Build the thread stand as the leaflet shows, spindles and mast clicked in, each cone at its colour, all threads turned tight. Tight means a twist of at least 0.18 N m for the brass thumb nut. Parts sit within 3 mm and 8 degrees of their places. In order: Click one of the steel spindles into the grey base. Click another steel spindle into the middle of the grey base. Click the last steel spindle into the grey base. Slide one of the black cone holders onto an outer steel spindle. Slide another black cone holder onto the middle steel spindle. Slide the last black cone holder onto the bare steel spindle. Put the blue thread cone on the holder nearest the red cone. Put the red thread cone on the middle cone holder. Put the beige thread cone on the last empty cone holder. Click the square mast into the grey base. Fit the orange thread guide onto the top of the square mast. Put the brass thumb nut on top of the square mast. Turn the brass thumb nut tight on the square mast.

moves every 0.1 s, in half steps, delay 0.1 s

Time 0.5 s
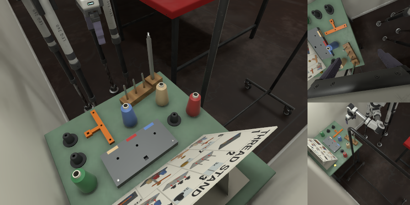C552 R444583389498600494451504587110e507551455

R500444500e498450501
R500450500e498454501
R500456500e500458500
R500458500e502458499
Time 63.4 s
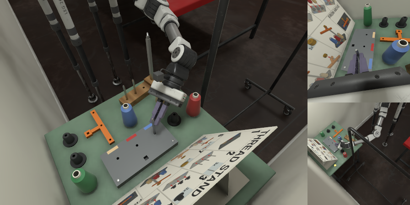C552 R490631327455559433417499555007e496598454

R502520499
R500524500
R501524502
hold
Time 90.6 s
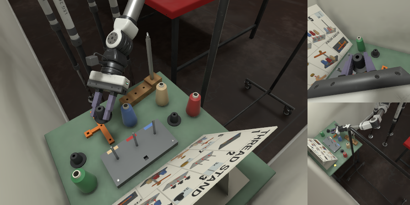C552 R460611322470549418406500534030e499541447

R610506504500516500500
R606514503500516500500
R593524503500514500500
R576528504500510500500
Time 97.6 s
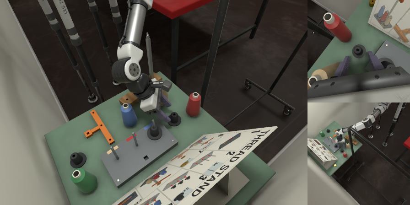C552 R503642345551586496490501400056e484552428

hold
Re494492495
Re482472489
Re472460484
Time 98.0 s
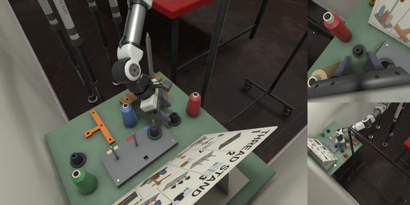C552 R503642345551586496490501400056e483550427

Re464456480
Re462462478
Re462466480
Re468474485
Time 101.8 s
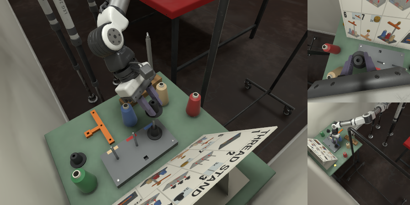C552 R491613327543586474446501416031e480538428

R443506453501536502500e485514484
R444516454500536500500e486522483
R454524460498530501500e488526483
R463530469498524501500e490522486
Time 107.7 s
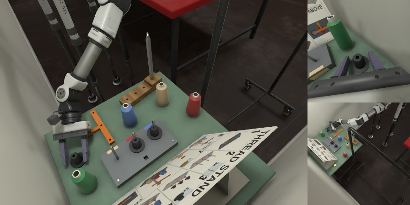C552 R425649303514549414401500484056e461570413

hold
R500498500500500500460
R500500500500500500460
R500500500500500500460
R500500500500500500460
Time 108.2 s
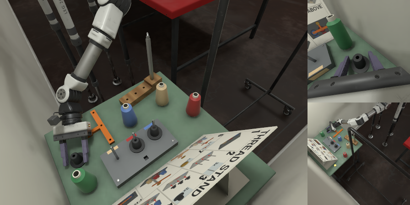C552 R425649303514549414401500484041e461570413

R500500500500500500466
hold
R500496500
R502476499
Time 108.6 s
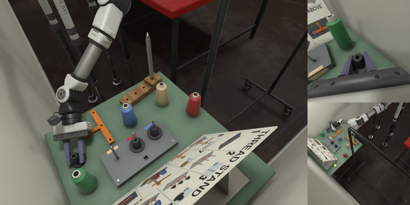C552 R425649303514549414401500484030e461570413

R508450500500498500500e511460501
R523422499500494500500e518438505
R541406498500492500500
R551396497500490500500
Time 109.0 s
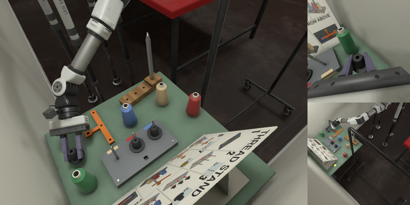C552 R430635303517549414402500480030e465559414

R556398499500488500500e525420521
R563404499500486500500
R572414497500486500500
R577442497500484500500
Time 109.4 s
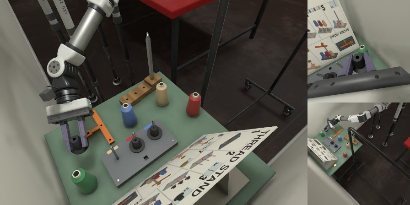C552 R442615302525549416404500472030e470545419

R581472498500484500500
R581508498500484500500
R577532497500484500500e508522500
R550544499500488500500
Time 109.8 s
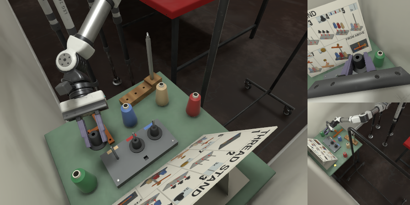C552 R459615302534549420408500461030e474545421

R523538499
R507524502
hold
hold
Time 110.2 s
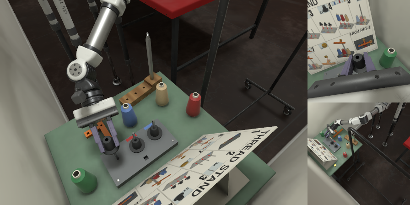C552 R462620302536549420409500459030e474548420

hold
R499512498
R499526498
R500542500
R500550500
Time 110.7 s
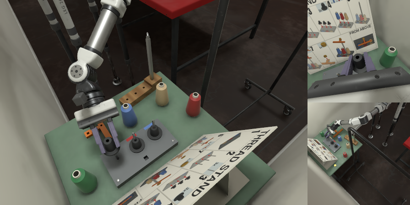C552 R462623302536549421409500459030e474552420

R498562501e501556497
R498568501
R501564502
R500554500
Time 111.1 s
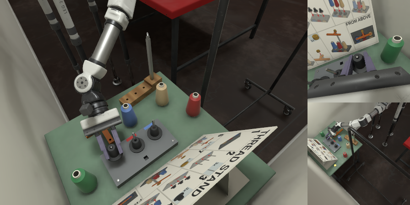C552 R462636302536549421409500459030e473563419

R500538500
R500526500
R500514500
hold
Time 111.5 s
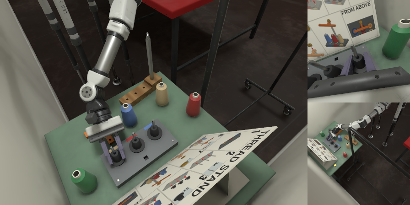C552 R462643302536549420409500459030e472568418

hold
R501502502500500500514
hold
hold
R500502500
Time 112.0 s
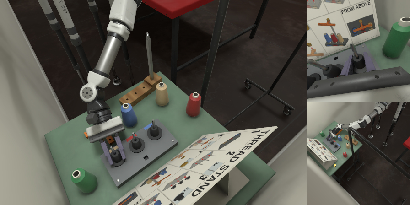C552 R462644302536549420409500459040e472568419

hold
hold
R496492508
R490478522
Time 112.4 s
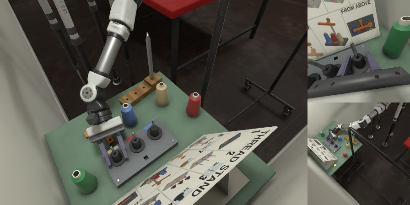C552 R462643302536549420409500459044e472567419

R486458536500500500528
R487438546500502500500
R493424550502504499500
R501414550502506499500
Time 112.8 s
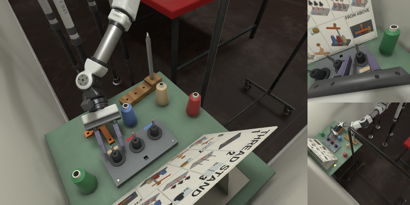C552 R459632311535549420408500460059e480557424

R509420556503510501500
R516436571503514501500
R519462588504518501500e557438577
R520488598504520501500e558452585
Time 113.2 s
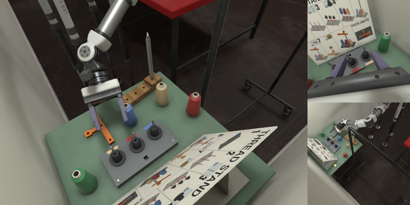C552 R462619325527550418405501469072e491543436

R520508598505520503500e555474583
R520522590503518503500e548492575
R516528571503514501500e540506561
R511530549502510499500e528514542
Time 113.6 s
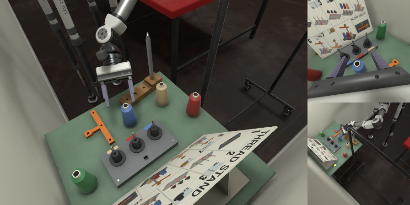C552 R466622344517553417402500480072e501540451

R504520528502506499500
hold
hold
R502500499
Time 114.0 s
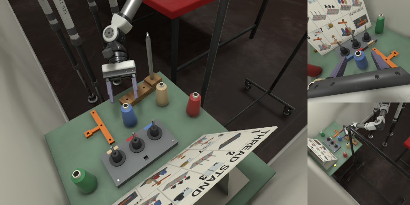C552 R466625347514553417401500483072e503541454

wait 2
R503520489
R505540475
R505552469
R503550470
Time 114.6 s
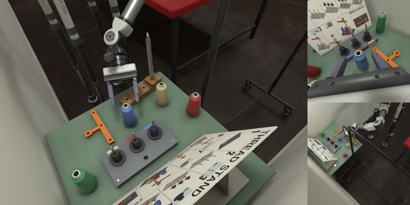C552 R467630344515553417401500483072e502547451

R503540476
R501530483
R501516491
R501506497
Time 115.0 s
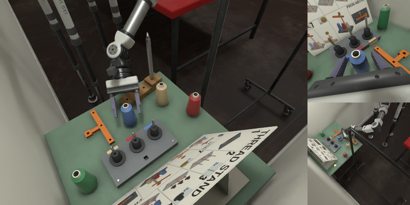C552 R468637339515553417401500483072e501554448

hold
R500500500500502500467
hold
hold
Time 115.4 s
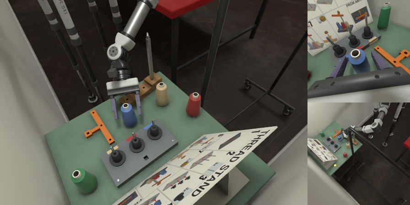C552 R468638339514553416401500484071e502554448

hold
hold
hold
R500496500
R500478500500500500494
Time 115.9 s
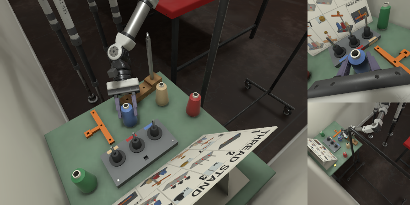C552 R468638339514553416401500484045e502553448

R502456499
R512430492500506500500
R521414485500514500500
R527404479500520500500
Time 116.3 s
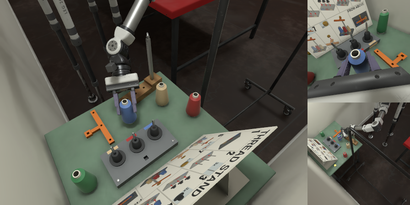C552 R469627338512553416401500487045e501542451

R528404477500520500500e495430531
R532404475500522500500e492434530
R534410475500524500500e483434520
R539426471500528500500
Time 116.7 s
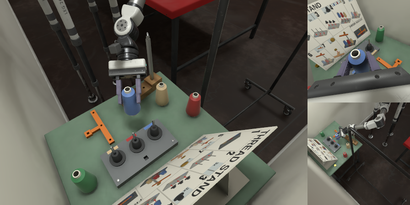C552 R475608333499553415400500502045e499527456

R541450471500530500500
R542478468500530500500
R541506471500528500500
R536526474500526500500
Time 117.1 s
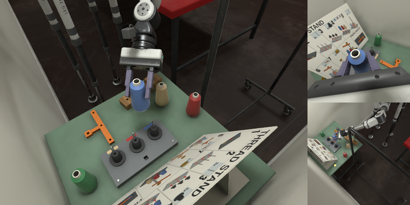C552 R484599327481553418403500523045e497526454

R530534480500520500500
R518536490500512500500
R509532495498506501500
R502520499
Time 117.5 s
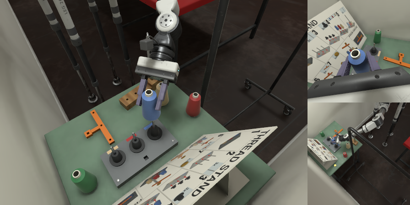C552 R489606323471553421406500535045e499535450

R502508499500500500500
hold
hold
R498520501
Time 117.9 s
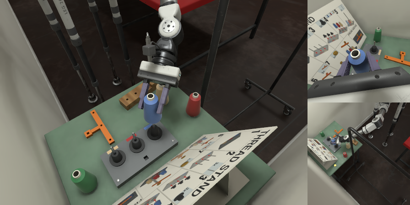C552 R489608323470553421406500535045e499536450

R498544501
R498566501
R500576500
R500574500
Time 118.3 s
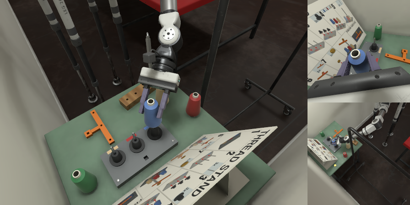C552 R489617323470553421406500535045e501546449

R500564500
R500546500
R501532502
hold
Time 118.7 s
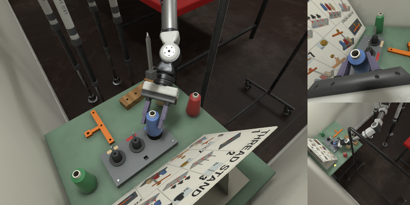C552 R489629323470553421406500535045e502555448

R500504500
hold
hold
R500502500500500500512
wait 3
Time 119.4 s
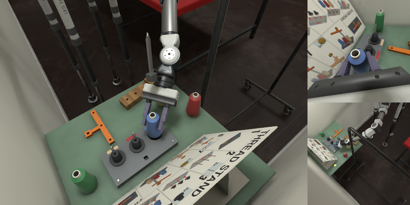C552 R489630323470553421406500535045e502555448

hold
hold
R502492508
R509480522
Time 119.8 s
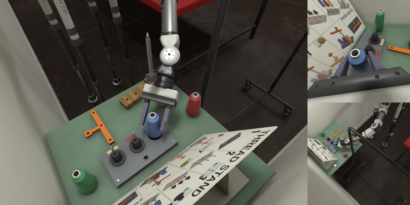C552 R489630324470553421406500535057e502555449

R519466540500498500515
R527456552500496500500
R537452553500488500500
R546456547498480501500
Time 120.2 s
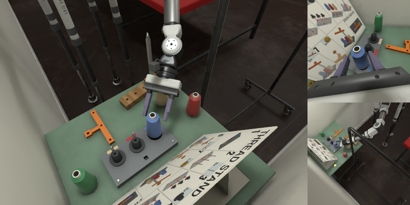C552 R493623332472553420406500533057e506547459

R552466540498474501500
R558478539498468501500
R562488539498466501500
R563496541496464501500
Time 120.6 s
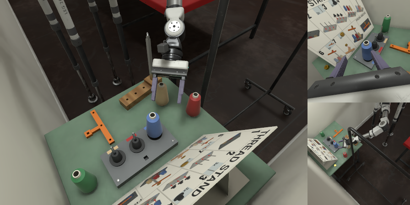C552 R506617341492552415401500510072e509542470

R564502543496464499500
R564512543496464499500
R560518540498466501500e514534546
R555528537498470501500e512542540
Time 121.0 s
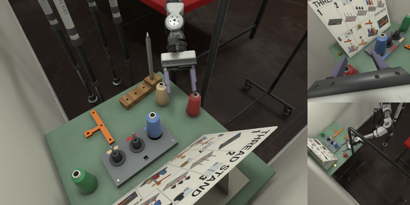C552 R518618349511550414401500488072e513547480

R544530533498476501500
R532528523498482501500
R519518513500488500500
R508508506
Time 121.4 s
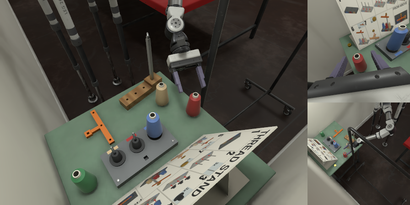C552 R527624355525549416404499471072e514554485

hold
hold
hold
R502520487
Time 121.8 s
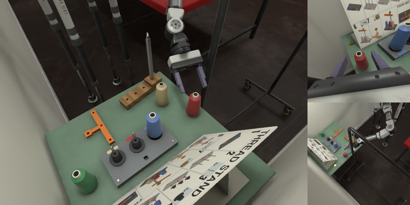C552 R527624356525549417404500471072e514554485

R507540475
R510554470
R510552472
R506540477
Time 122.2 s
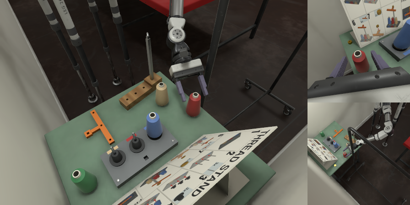C552 R528633350525549417404500471072e513562479

R503528482
R503514491
R501506497
hold
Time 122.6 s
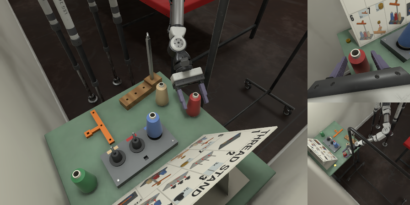C552 R529637348525549417404500471072e513566476

R500500500500500500467
hold
hold
hold
hold
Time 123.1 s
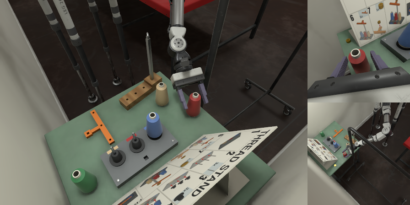C552 R529637348525549417404500471054e513566476

hold
hold
hold
R500494500
R500474500
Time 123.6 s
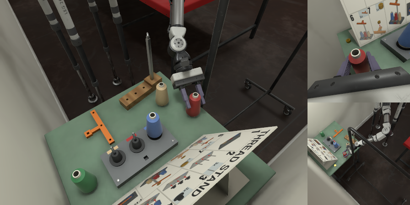C552 R529637348525549417404500471045e513566476

R500448500
R495418497500498500500
R491396492500496500500
R481388485500494500500
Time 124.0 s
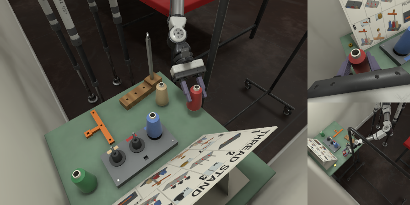C552 R528622347527549417405500469045e512551476

R473390481500490500500e480406483
R468392478500488500500e473408479
R465394475500486500500e470418476
R453404464500482500500e476450470
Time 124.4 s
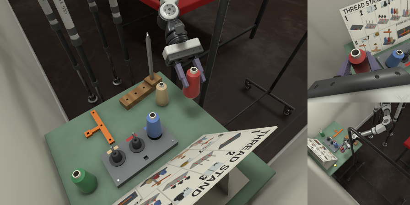C552 R522600343533549419408500462045e507532472

R440420456500478500500e486494460
R427448447500472500500e484520436
R420474443500468500500
R412490437499466498500
